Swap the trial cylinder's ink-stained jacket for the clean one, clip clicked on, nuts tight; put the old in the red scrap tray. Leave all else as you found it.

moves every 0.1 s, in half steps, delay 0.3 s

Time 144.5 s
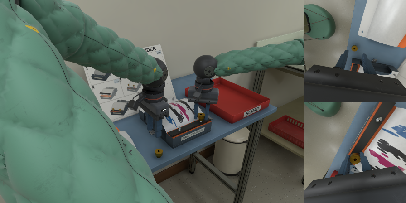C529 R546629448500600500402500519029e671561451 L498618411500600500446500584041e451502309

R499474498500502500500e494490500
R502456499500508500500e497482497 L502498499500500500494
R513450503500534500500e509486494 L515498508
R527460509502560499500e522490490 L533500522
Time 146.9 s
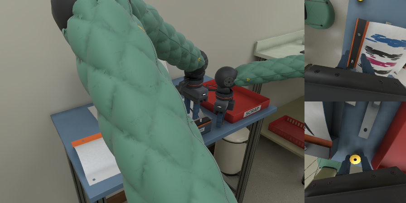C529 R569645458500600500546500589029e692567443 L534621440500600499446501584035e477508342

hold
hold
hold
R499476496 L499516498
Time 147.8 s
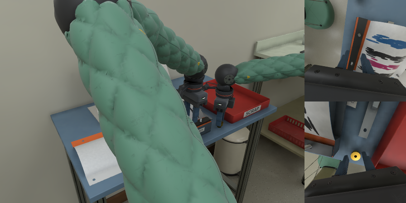C529 R569638458500600500546500589041e693566442 L534627440500600499446501584035e477511344

R504458499e496490499 L501512498
R502470499 L501506498502500499475
R501482498 L499502496
R501486498 L499500496500500500500
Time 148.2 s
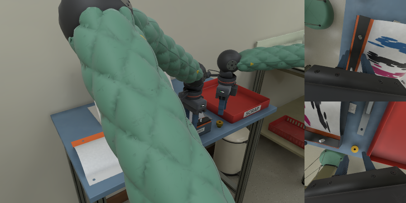C529 R570625459500600500546500589041e695562441 L534633440500600499446501584035e477513346

hold
hold
hold
hold
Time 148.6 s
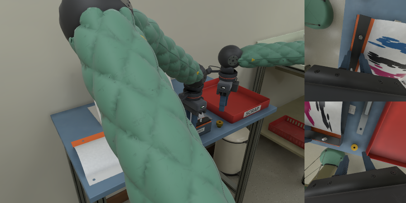C529 R570623459500600500546500589041e695562440 L534633440500600500446500584026e477513346

hold
R489496505486508508485 L499478498
R479496514469514517500 L497454497
R469494523455520527500 L485426500
R460492527448526537500 L465414499
R455490533445528542500e502538508 L430438500
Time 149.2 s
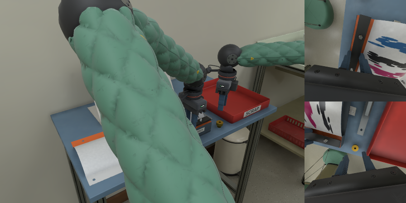C529 R568623461494599490550512586035e695563441 L534630440500600500446500584026e477512345

R454488535444528546500 L403474501
R451486540447530550500 L387494504
R453486542450530551500 L388496506
R458482543453528554500 L387494504
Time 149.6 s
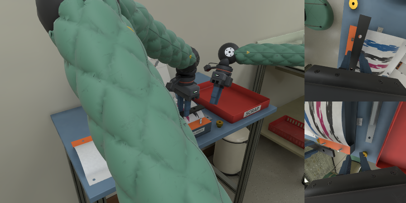C529 R559622468462582457554557562026e696571442 L521618441500600500447500584026e469509337

R461482541458526553500e498552507 L391494503
R463494531466524544500e487544512 L387494504
R465504518478518533500 L388496501
R474512505487510520500 L385496502
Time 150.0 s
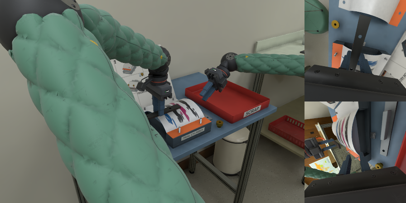C529 R550619477429544446535590527026e698582442 L497618443501600500446501584026e458513331

R484514494 L389496503e460550496
R490508492499502502500 L388494506e445568494
R494504493 L391496504e448568498
L387494504
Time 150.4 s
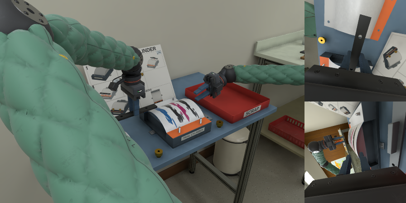C529 R545622480419526448522597514026e697588443 L472618444500600500447501584026e447519326

L391494503e462562504
L389494503e458572505
L387496504
L385496504
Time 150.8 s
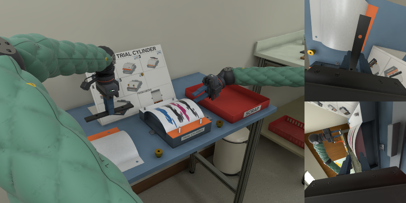C529 R544623479418526448522597513026e697588444 L449618446500600499447501585026e437529323

L393500504
L407522502
L430552502
L461578500
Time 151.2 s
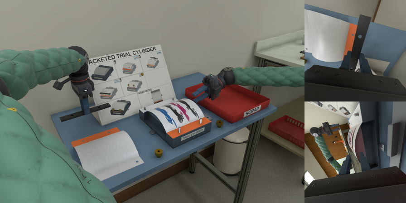C529 R544623479418526448522597513026e697588443 L425618447501600499446501584026e430539321

L487588499
L501580496
R501496496 L503558495
L501540496
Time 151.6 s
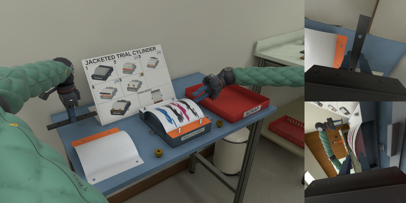C529 R544623479418526448522597513026e697588443 L415634448500600499446501584026e427549324

L501524498e499542521
L501514498e497544519
L499510496500500500510e498540517
L499502498
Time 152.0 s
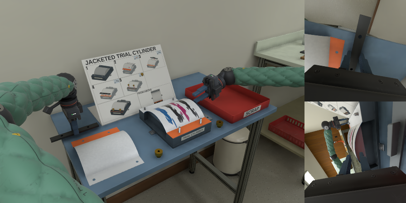C529 R544623479418526448522597513026e697588443 L415644448500600500446500584026e426554325

hold
hold
hold
hold
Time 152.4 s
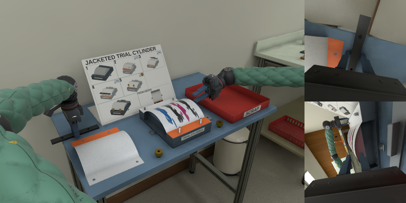C529 R544623479418526448522597513026e697588443 L415646448500600500446500584036e425557324

L499476496
R499496496 L499450496
R491498490 L500426494502504501500
R483502484 L501420489504512501490
R476504482e469500517 L502432477509536502500
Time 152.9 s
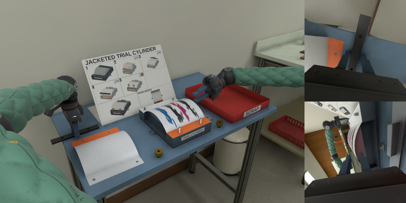C529 R544623479418526448522597513026e697589443 L415643448500600500447500584036e425555324

R477502485e469500517 L502458462512558505500
R480502487e475498513 L503470451518574505500
R487502489e476504513 L507476448519580503500
R492498492 L510476445522586498500
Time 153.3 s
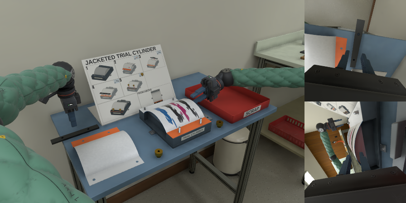C529 R540624477419526448522597513026e694588445 L416629445499600504463496593026e422548314

R496498493500500500474 L513478447526582495500
L513484442532578489500
L517486440540574479500
L518492437546562469500
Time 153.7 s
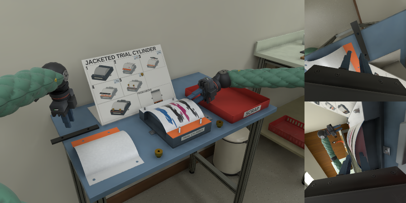C529 R538625475418526448522597513026e693588445 L417625434504598519521481596026e411552295

R499500498 L520496435549552460500
L522498436549544452500
L521498440546536448500
L517498448538528450500
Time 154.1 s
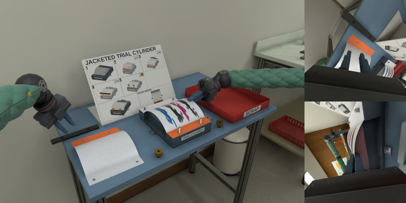C529 R537624475418525448521597513005e693588445 L421622422534586538557449564026e401572270

L513498457528522457500
L510498468520516468500e499556490
Re486498508 L506498478513510478500e499534498
L504498484507506486500e501528504
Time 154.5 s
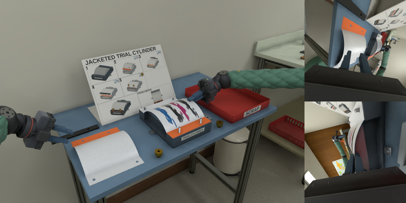C529 R537624475418524448520597512004e693589445 L425622410569555548546417531026e398593257

L504496491504506491500
hold
L501498498501500498500
hold
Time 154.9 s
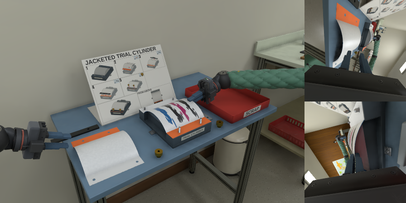C529 R537624475418524448520597512004e693589446 L426622406579541546535409520026e398598254

hold
hold
hold
hold
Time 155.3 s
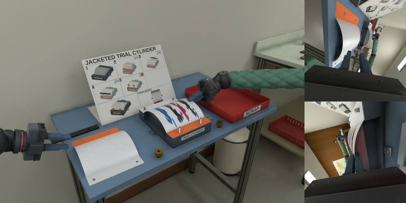C529 R537625475418523448520597512004e693589446 L426622406579539546534408520026e398598254

hold
L502498499
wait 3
R499484498497500505500 L499518498
R499468498492500515500 L499540498
R499460498489500520500 L502554499
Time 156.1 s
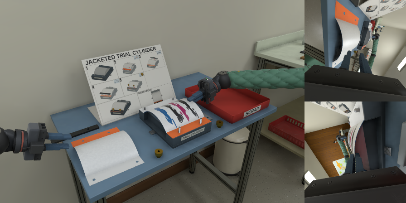C529 R537625475418523448520597512004e693589446 L426622406580539546534408520026e398598254

R502456499488500518500 L506554500
R504452499491500513500 L518542505
R501448498496500509500 L525524510
R501456498497500505500 L526512512
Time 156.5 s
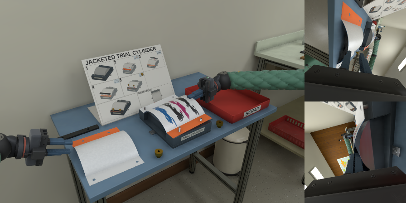C529 R537618475416510446509600505001e694592445 L426632406580539546534408520026e399603255

R501466498 L519508509
R499478498 L514506505
R499486496 L507502502500500500484
R499492496 L504496501
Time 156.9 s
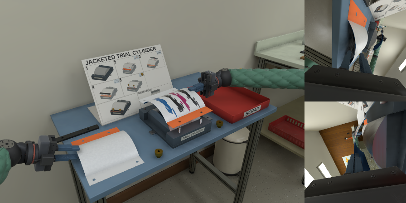C529 R537610475416503446503600501001e695591445 L431637409580539546534408519026e399605257

L504492499
hold
L499496498
hold
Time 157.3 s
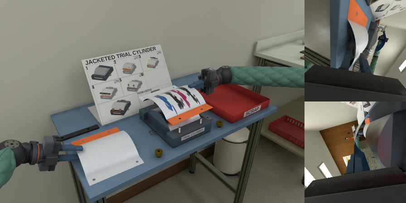C529 R537607475416504446503600501001e695591445 L433638410580539546534408520011e399605258

hold
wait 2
R519494509e495494503 L501490498500500500491e500498516
R540494526502500499500 L504482499e500490515
R563492543503500497500 L506470500
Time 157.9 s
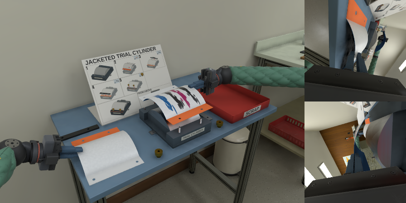C529 R537608475416504446503600501001e695591445 L433637410580539546534408520009e399605258

R577492554503500495500 L509464502
R588492563503500495500 L512460505
R590492565503500497500e516496490 L514458507
R588492563503500497500e511496493 L517458508
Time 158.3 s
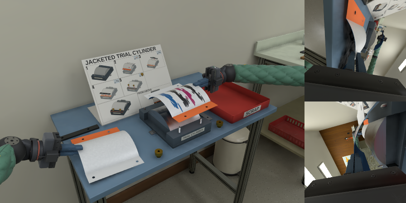C529 R547607482416506446505600503001e700590442 L434633410580538546533408519005e399602258

R590490565503500495500e505498497 L519456507
R590492565503500495500e500500500 L516460506
R592490564503500495500e498496501 L511462503501502502500
R592492564503500495500 L501464498503502497500
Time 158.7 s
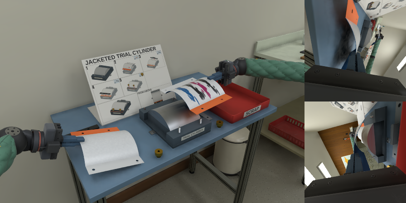C529 R566606496416509447508600505001e705589438 L437624412580538547533407519002e398599260

R589490563503500497500 L496466493506500492500
R585494560503500497500 L492472492504500493500
R577502556503500495500 L494478493504500493500
R559520542 L497484497
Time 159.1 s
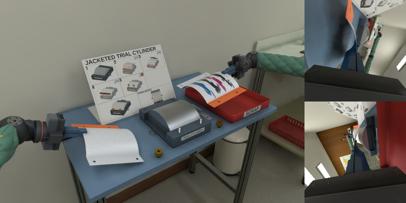C529 R586605510416514447512599507001e707589437 L439617413581536546532407518001e398598260

R535532524501500498500e476504517 L497492497501500498500
R515532510502500499500e477500515 L497494497501500498500
R505524503e479506514 L499496496
R501516498e481510513
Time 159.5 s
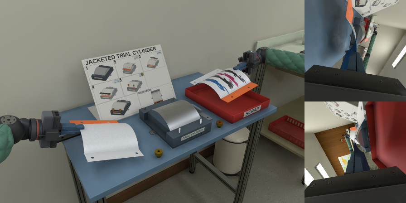C529 R601608521417517447515599508001e706590438 L438613413582532547528405516001e398598259

R501508496
hold
R499498496
hold
